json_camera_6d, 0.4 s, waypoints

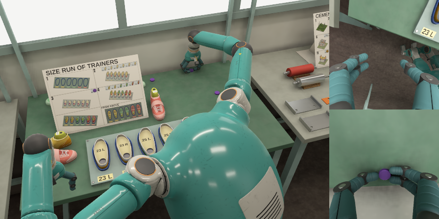R 152 -220 1741, -1 66 75, -96 20 -18, 20, tips 0 -19 130, 12 18 130, -12 17 131. L -345 273 999, 1 73 68, 85 -36 38, 72, tips 0 45 146, 12 -44 147, -12 -44 146. Base. Camera 1015, -2 -74 -67
{"right": {"position": [0.152, -0.220, 1.741], "rotation": [0.270, 0.729, -0.630, -0.963, 0.198, -0.183], "gripper": 0.020, "thumb": [0.000, -0.019, 0.130], "index": [0.012, 0.018, 0.130], "middle": [-0.012, 0.017, 0.131]}, "left": {"position": [-0.345, 0.273, 0.999], "rotation": [-0.522, -0.575, 0.630, 0.853, -0.363, 0.375], "gripper": 0.072, "thumb": [0.000, 0.045, 0.146], "index": [0.012, -0.044, 0.147], "middle": [-0.012, -0.044, 0.146]}, "base": [0.000, 0.000, 0.000]}

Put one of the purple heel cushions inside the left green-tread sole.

{"right": {"position": [0.153, -0.226, 1.734], "rotation": [0.266, 0.728, -0.632, -0.964, 0.199, -0.177], "gripper": 0.017, "thumb": [0.000, -0.019, 0.129], "index": [0.012, 0.015, 0.130], "middle": [-0.012, 0.014, 0.130]}, "left": {"position": [-0.346, 0.273, 0.999], "rotation": [-0.522, -0.575, 0.631, 0.853, -0.362, 0.376], "gripper": 0.073, "thumb": [0.000, 0.045, 0.146], "index": [0.012, -0.045, 0.147], "middle": [-0.012, -0.044, 0.146]}, "base": [0.000, 0.000, 0.000]}
